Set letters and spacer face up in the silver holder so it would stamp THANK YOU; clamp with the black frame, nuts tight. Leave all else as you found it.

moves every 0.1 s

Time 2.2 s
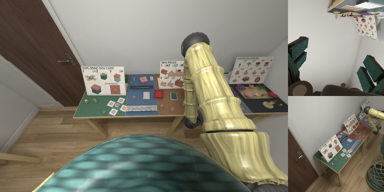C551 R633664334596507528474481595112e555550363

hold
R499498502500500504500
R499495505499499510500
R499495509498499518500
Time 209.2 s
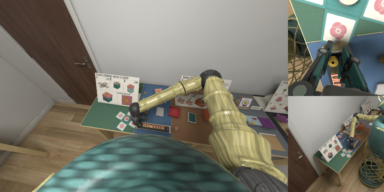C551 R483693333500600500565500576021e594595356

R506500505501549500500e517523489
R505500503500537500510
R501500500500507500506
R496500497500476500500e491489506
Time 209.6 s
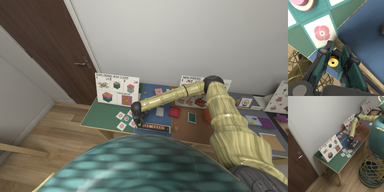C551 R485693335500600500593500537021e599601353

R493500495500456500500e485481510
R493500493500447500500e482477511
R494500492500445500500e481475511
R496500491500445500500e482474510
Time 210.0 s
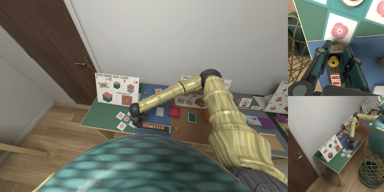C551 R483694332500600500543500590028e592592357

R498499491500445500500e482476508
R500499491500445500500e485476507
R502500491500445500500e484475506
R504499491499446500500e484473505
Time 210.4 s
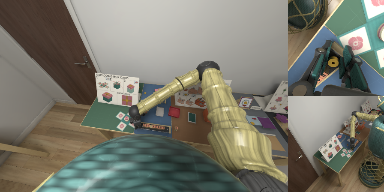C551 R483694328500600500462500593028e584581361

R504499493499452500500e487472505
R504500495500461500500e488478504
R503500498500477500500e495489502
R501499499500492500500
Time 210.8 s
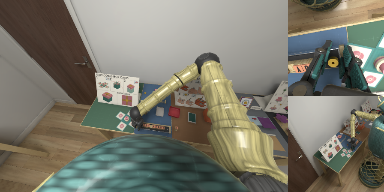C551 R484694326500600500418500557028e580572362

hold
hold
R497500502500517500489
R496500504500534500500e509519497
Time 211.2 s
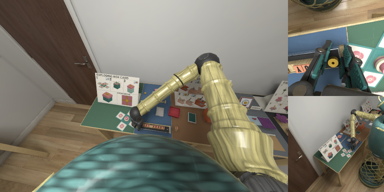C551 R484694326500600500423500564026e580573362

R495500506500546500500e515526496
R496500508500552500500e517527495
R497500509500555500500e516526494
R499500509500555500494e517525493
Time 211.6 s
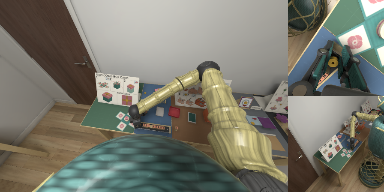C551 R482694329500600500488500599021e587584360

R501500509501555500500e518525492
R503500508501555500500e519525491
R505500508501555500500e519526489
R506500507501553500500e519524489
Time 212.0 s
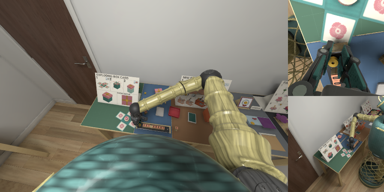C551 R483694333500600500566500575021e595596356

R506500505500548500500e517522489
R505500503500540500500e514517491
R503500501500523500500e507509495
R501500500500508500500
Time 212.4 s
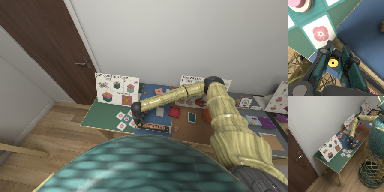C551 R486694335500600500596500528021e600603352

hold
hold
R499500499500500500510
R499500499500500500506
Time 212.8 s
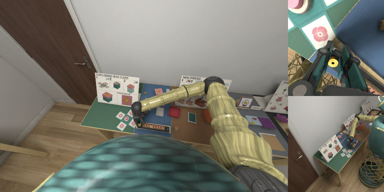C551 R486693335500600500596500527021e600603352

hold
hold
R500496500
R500490500
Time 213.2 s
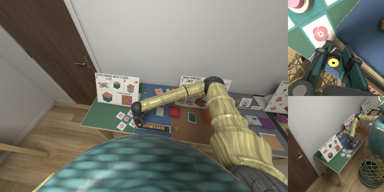C551 R486693335500600500596500527027e600602352

R500484502501497500500
R501481506503492501500e505486501
R502482516506485502500e509483500
R505487530510476503500e510475500
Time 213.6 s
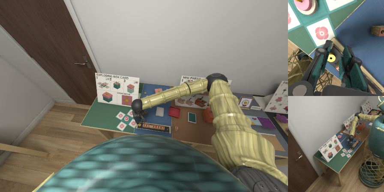C551 R486686338498600505592500538027e602596352

R508491543514469502500e513471499
R510494551517464500500e515469498
R512496553517462497504e512469498
R514496552515461494500e510468498
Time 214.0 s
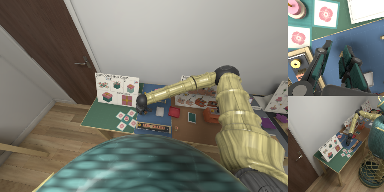C551 R491683359491597524561486578029e608583352

R516497552513461491505e506466499
R517498551512461488500e499464501
R518498550510460486503e494462502
R517498550508461484500e490463503
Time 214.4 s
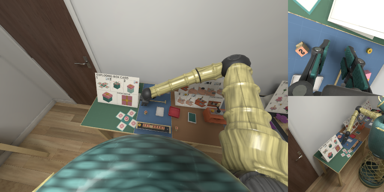C551 R498682381489593534503466594037e608567352

R517498550505463484500e484463504
R514500549502465484500e474461507
R512500548499468485500e467462508
R507502544494475488500e468476508
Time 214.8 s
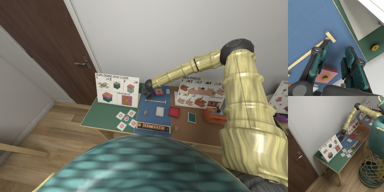C551 R505683403493594532447469579037e597551355

R504504542491481491503e468490509
R501505540489485492500
R497508539486489494500
R493513533483493496500
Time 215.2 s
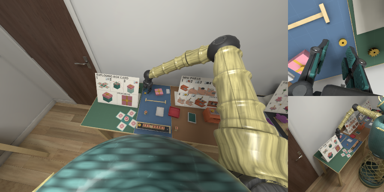C551 R506685421498599514427489568040e585553360

R493515522487495497500
R495513511493495499500
R498506503
R500501500500499500500
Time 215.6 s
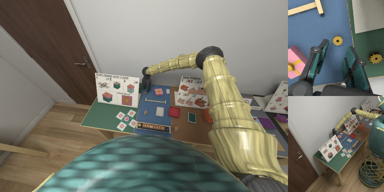C551 R504691427500600500423500564040e579564362

hold
hold
R500506500
R501512499
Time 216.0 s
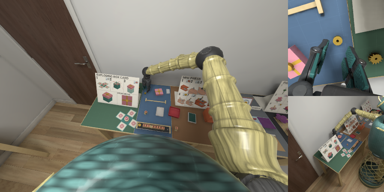C551 R504692427500600500423500564040e579565362

R501515499e498512501
R501515500e499514501
R500513500
R500508501
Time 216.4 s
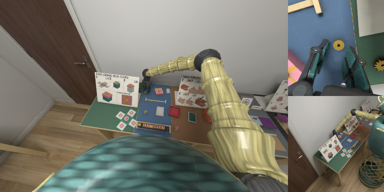C551 R504696427500600500423500564040e578568362

R499505500
hold
hold
R500500499
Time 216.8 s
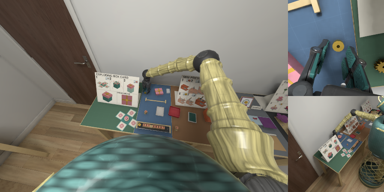C551 R504698427500600500423500564040e578569362

hold
hold
R500500500500500499476
hold
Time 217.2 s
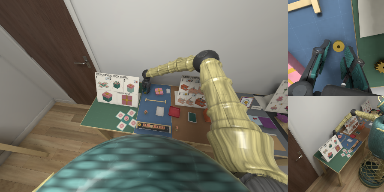C551 R504698427500600500423500564024e577569363

hold
hold
hold
R500499500500500500494
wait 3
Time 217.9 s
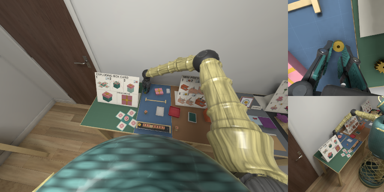C551 R504698427501600500423500564021e577569363

R499493500
R500485499500500501500
R502477493503500502500
R506472486507500504500e524467492
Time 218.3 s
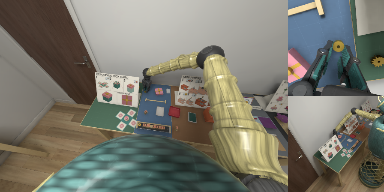C551 R505691425498600504423496564021e580563362

R513469475513501506500e536456486
R518470463517500508500e542449480
R525478452516498507500e542455477
R530487446511497504500e543471477
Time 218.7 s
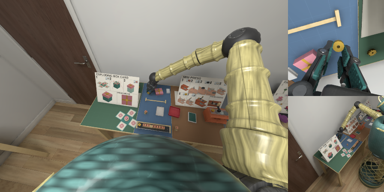C551 R514679408489596527423474559021e596543354

R533497444504498500500e539485480
R533503444498499497500e532491483
R530506442494500495500e524494486
R527504440492502495500e521493487
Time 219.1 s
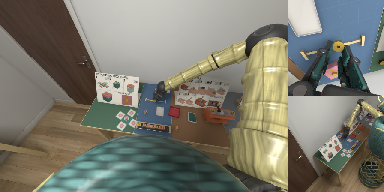C551 R527680382491596525422478559021e611538345

R525502438492503496500e520494487
R522500438492503497500e519495487
R521500438491504497500e518497487
R520499438491505497500e518499487
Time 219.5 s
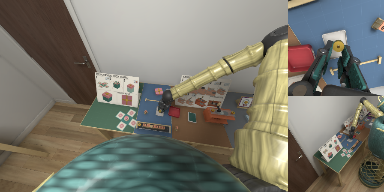C551 R536680355496599514425487565021e621536339

R519499437491505497500e518501488
R518499439492505497500e517502489
R517501443492505497500e516506490
R514503450493505498500e514509492
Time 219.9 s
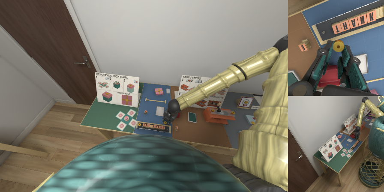C551 R543679329499600504430496571021e630538333

R510508465495504498500e510513497
R506513479497502498500e505516502
R503515491498501499500e501514504
R501513498
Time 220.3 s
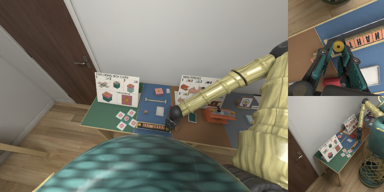C551 R546684320500600500432500573021e632544333

R500508500
hold
hold
hold
R501499501
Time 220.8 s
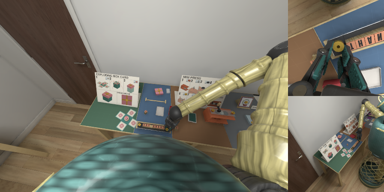C551 R546686320500600500432500573021e632545334

R502499502
R503500503
R504501503
R504502503
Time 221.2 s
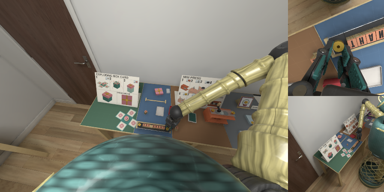C551 R547686322500600500432500573021e633544333

R503502504
R503503504
R503503503
R502504502
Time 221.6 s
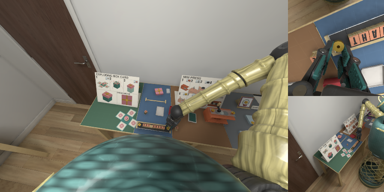C551 R549687323500600500432500573021e634545332

R501504501
R501503500500502500500
R501502499500510500500
R501502498500516500500
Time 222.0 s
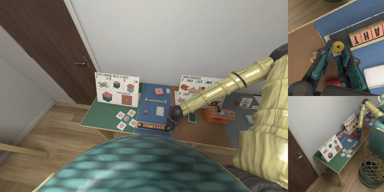C551 R549689323500600500437500578021e635547332

R502503498500518500500e515516491
R502503497500518500500
R500500500500500500500
hold
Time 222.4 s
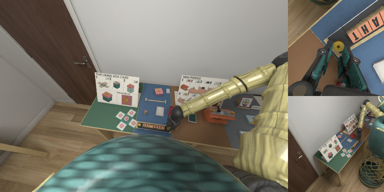C551 R550690323500600500451500587021e638551329

hold
R499499500
hold
hold
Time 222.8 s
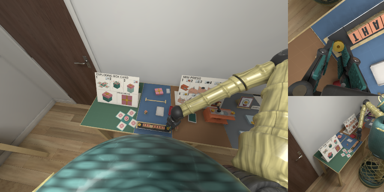C551 R550690323500600500448500586021e637550330

hold
R500500499500505500500
R501500498500512500500
R501501497500517501500
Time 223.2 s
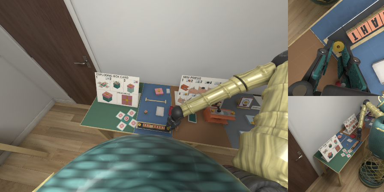C551 R550690323500600500456501590021e639551329

R501501496500518500500e514515490
R500501496501518500500e514515490
R500501497501518500500e510513492
R500501497500518500500
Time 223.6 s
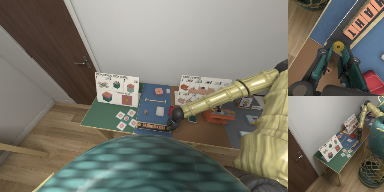C551 R550690321500600500482500598021e644557325

R500502497500518500500
R500502497500514500500
hold
R499500500500497500500
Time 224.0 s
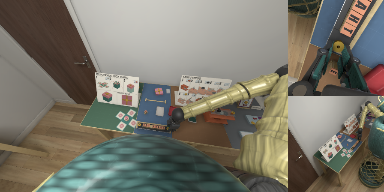C551 R550691320500600500502500600021e647561323

hold
hold
hold
hold
hold
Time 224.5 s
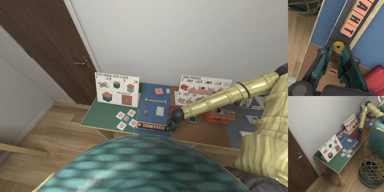C551 R550691320500600500498500600021e646560323

R499499498500512500500
R499499495500526500500
R498500494500535501500e514521486
R497500494500539501500e515523485
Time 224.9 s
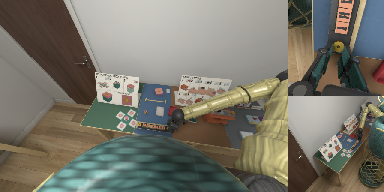C551 R550691319500600500538500592021e650565320

R496499494500541500500e513523487
R496499494499540500500
R495499495500536501500
R496499497500527501510
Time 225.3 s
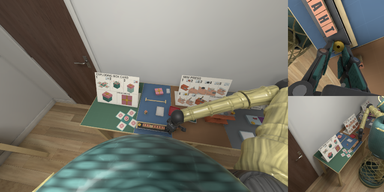C551 R548691316500600500582500558022e653574316

R499499499500501500506
R503500503500474500500e498489504
R504500506500458500500
R504500506500451500500e491476511
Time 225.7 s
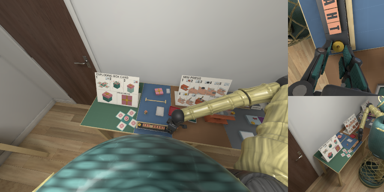C551 R550691318500600500552500585028e652570317

R503499507500448500500e486474514
R501500509500447500500e480470519
R499500510500446500500e474467523
R498499509500447500500e471467523
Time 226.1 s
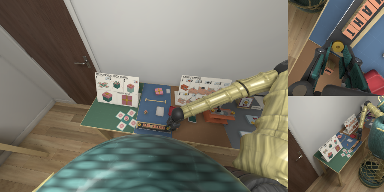C551 R550691321499600500484500599028e644558325

R497499507500452499500e472470522
R497499505500461499489
R499500501500490500500
R502499497500522500500
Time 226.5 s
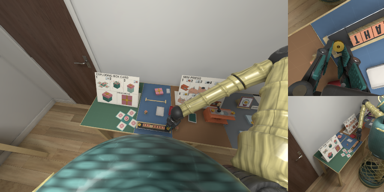C551 R550690323500600500444500583022e636549331

R503500493500542500500e529528480
R503500491500551500500e532533476
R501500490499554500494e530534475
R498500490499554500500
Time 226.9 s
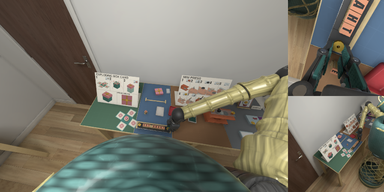C551 R550691320500600500516500599021e647562322

R496500491500554500500
R495500492500552500500e514529485
R494500494500547501500e512527485
R495500495500540501510e507519490
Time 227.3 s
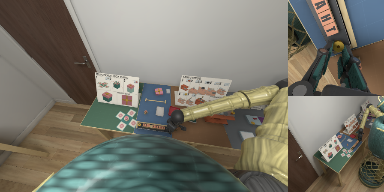C551 R549691317500600500579500562021e653574316

R498500498500513501506e502506496
R502500502500481500500
R504500505500460500500e494481507
R504499507500452500500e491475511
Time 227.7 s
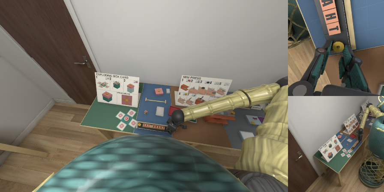C551 R550691318500600500555500583028e653571316

R503499507500448500500e487473514
R501499508500447500500e482470518
R500500509500446500500e477468521
R499500510500446500500e472467523
